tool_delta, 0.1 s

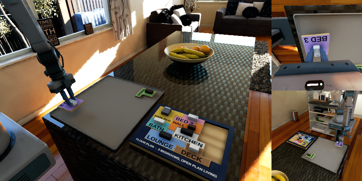R -342 453 631, 18 98 -9, 48 -1 88, 21. Base. Camera 532, -3 55 84, 100 6 0

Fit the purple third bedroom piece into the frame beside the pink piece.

R446512494497500487479 B500500500
